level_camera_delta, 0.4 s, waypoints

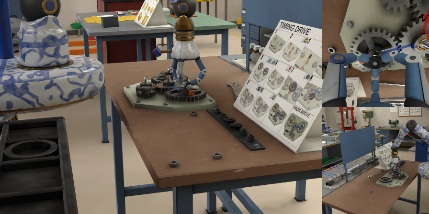R 69 393 1583, 0 100 0, 38 0 93, 29, tips 0 -23 132, 20 11 132, -19 10 132. Base. Camera 452, -1 28 96, 100 3 0

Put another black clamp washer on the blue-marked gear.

R500507500499500500486t500504498i494497497m505498498 B500500500
